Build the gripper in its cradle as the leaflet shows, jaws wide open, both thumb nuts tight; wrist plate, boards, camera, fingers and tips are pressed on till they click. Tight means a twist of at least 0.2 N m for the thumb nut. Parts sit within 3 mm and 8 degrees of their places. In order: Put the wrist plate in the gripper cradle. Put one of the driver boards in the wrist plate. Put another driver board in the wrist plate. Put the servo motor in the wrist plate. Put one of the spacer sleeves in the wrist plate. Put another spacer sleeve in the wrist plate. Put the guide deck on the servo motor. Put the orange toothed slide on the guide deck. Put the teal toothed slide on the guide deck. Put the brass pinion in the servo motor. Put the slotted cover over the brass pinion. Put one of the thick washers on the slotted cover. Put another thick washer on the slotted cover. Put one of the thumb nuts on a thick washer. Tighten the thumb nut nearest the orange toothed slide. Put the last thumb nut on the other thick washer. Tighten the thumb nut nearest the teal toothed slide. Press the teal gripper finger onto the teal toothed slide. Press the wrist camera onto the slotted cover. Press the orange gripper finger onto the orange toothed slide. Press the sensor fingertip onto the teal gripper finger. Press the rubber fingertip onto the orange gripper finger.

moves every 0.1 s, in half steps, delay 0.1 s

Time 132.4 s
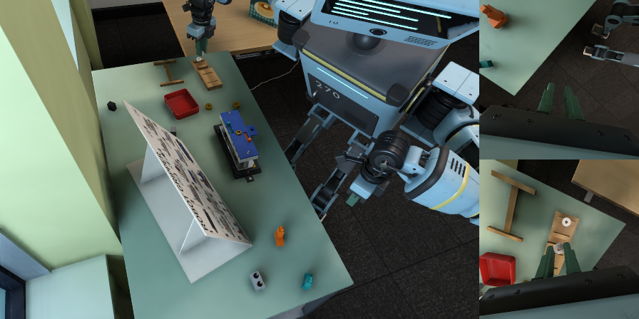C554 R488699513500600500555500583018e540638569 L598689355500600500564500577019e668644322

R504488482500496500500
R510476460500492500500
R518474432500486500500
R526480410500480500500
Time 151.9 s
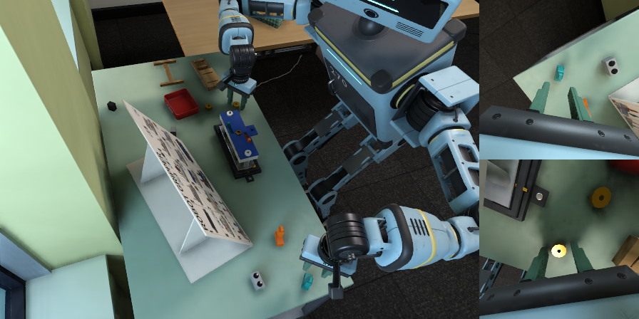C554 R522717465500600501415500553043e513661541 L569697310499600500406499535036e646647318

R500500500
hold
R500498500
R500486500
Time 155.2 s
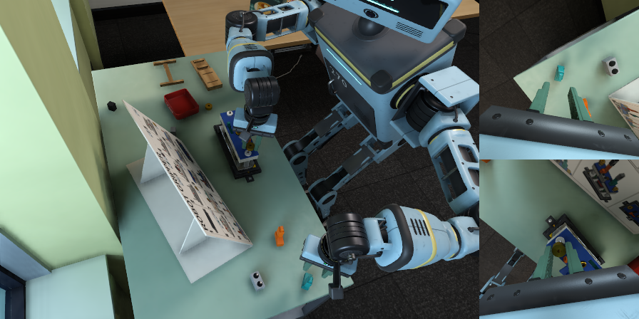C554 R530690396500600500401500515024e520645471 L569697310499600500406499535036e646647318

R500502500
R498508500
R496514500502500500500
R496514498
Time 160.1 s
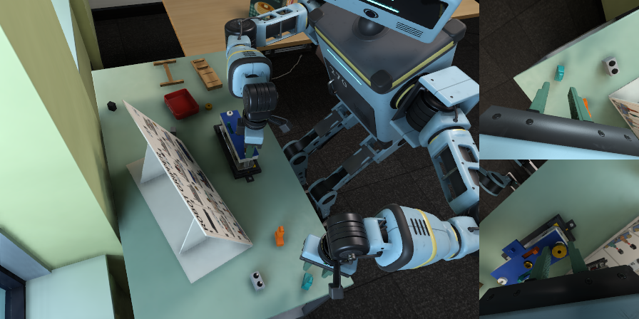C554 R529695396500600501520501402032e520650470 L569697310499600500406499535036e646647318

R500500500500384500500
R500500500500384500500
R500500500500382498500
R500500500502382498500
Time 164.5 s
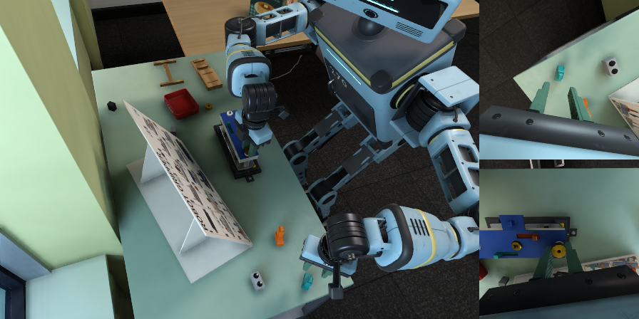C554 R529695396500600501545501411023e520650471 L569697310499600500406499535036e646647318

R502500500500618502500
R502500500500618502500
R502500500500610502500
R502500500500598500500
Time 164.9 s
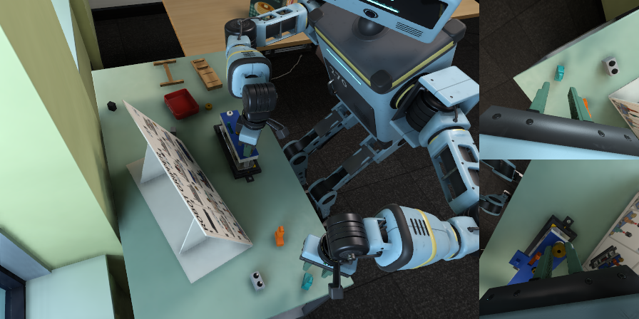C554 R529695396500600501460501408023e520651471 L569697310499600500406499535036e646647318

R502500500500570500500
R502500500500532500500
R502500500500508500500
hold
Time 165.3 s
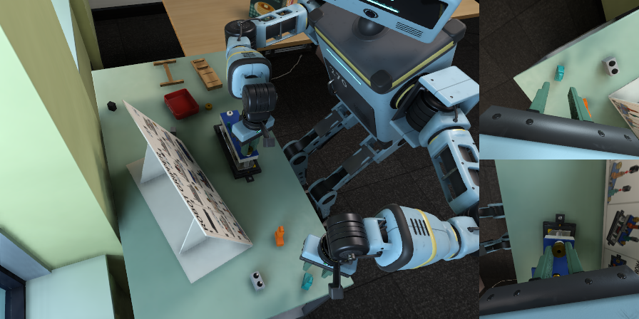C554 R529695396500600501420501440023e521652470 L569697310499600500406499535036e646647318

hold
R502500500500500500514
R502500500500500500509
hold
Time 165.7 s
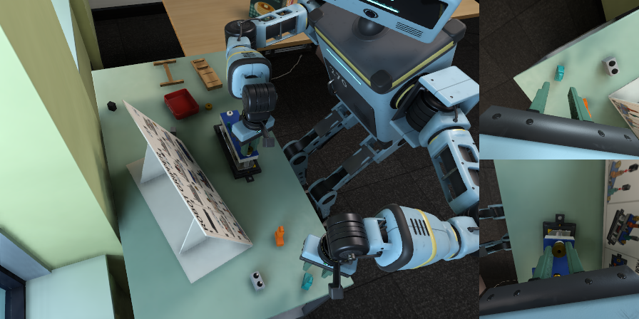C554 R529695396500600501419501441031e521652470 L569697310499600500406499535036e646647318

hold
R498500500500478500500
R498500500500442500500
R500500500500412500500
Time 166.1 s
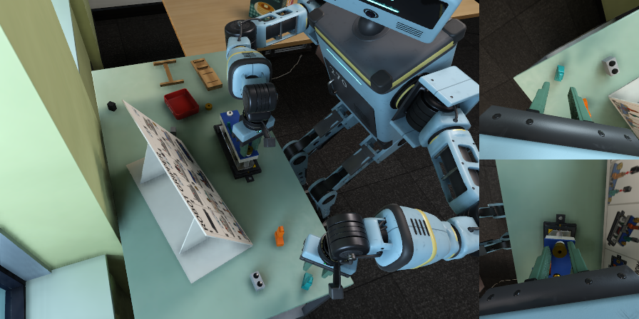C554 R530695396500600501427501431032e520652470 L569697310499600500406499535036e646647318

R500500500500394500500
R500500500500386500500
R500500500500382500500
R500500500502382498500
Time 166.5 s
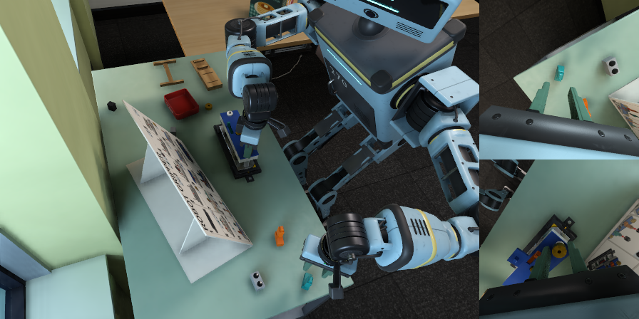C554 R529695396499600501498501400032e520650471 L569697310499600500406499535036e646647318

R500500500502384498500
R500500500500382500500
R500500500500382500500
R500500500500382500500
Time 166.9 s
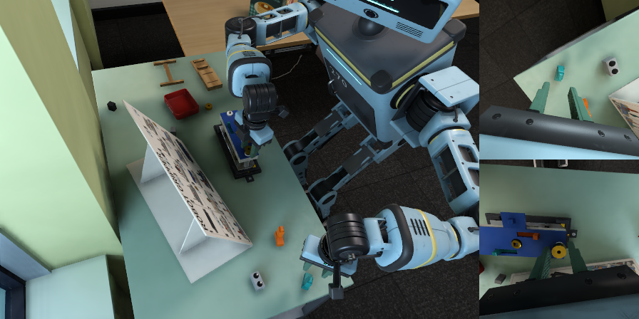C554 R530695396500600501568501427032e520650471 L569697310499600500406499535036e646647318

R500500500500384498500
R500500500502384498500
R500500500502382500500
R500500500500382500500
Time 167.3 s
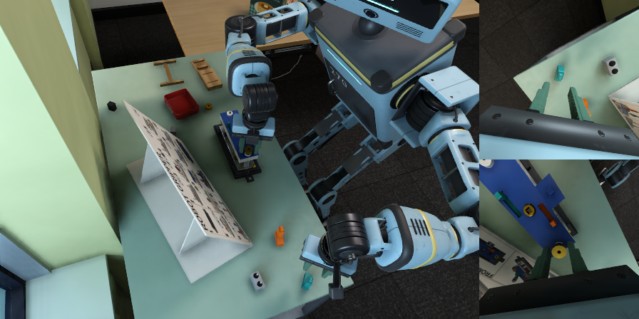C554 R529695396500600502599500517032e520648471 L569697310499600500406499535036e646647318

R500500500500384498500
R500500500500382498500
R500500500500382500500
R500500500502382500500
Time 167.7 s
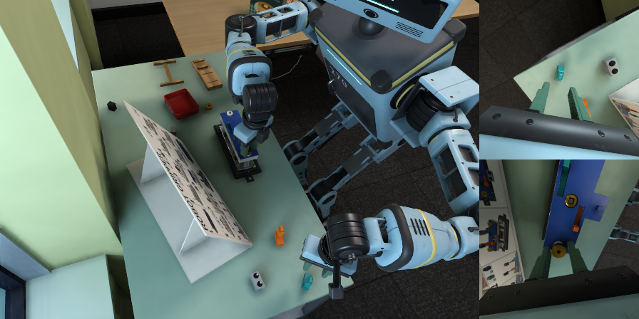C554 R529695396500600501550499587032e520648471 L569697310499600500406499535036e646647318

R500500500502384500500
R500500500502384498500
R500500500500382498500
R500500500500382500500
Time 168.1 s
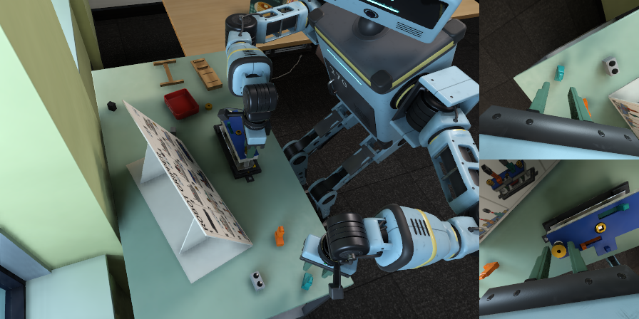C554 R530695396500600501466499594032e520647471 L569697310499600500406499535036e646647318

R500500500500384500500
R500498500502390500500
R500500500502402500500
R500500500500430500481
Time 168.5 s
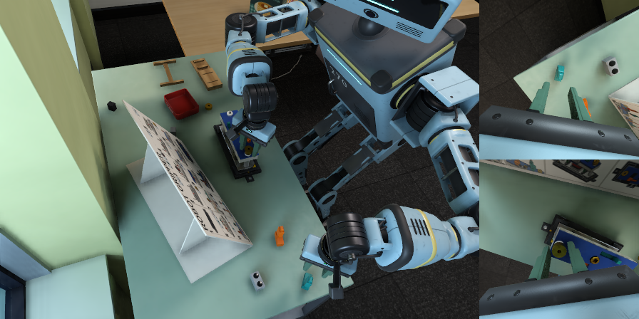C554 R529695396499600501407499537032e520647471 L569697310499600500406499535036e646647318

R500500500500466498500
hold
hold
R500500500500522500500
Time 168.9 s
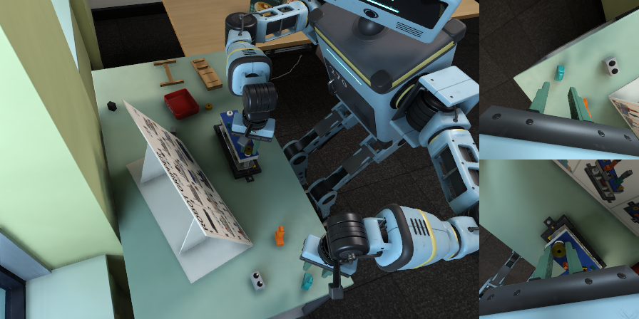C554 R529695396500600501401500514023e520647471 L569697310499600500406499535036e646647318

R500500500500558500500
R500500500500588500500
R500500498500606502500
R500500500500614502500
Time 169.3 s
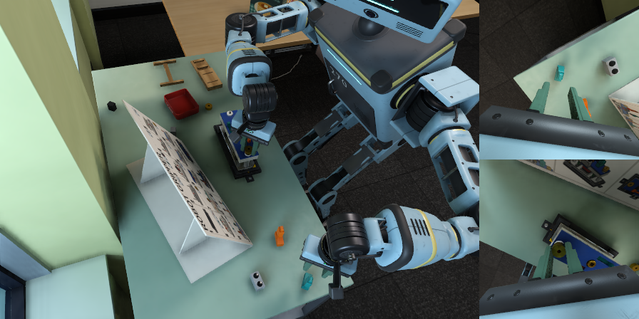C554 R529695396500600501419499559023e520647471 L569697310499600500406499535036e646647318

R500500500498618502500
R500500500500618502500
R500500500500616502500
R500500500500616502500
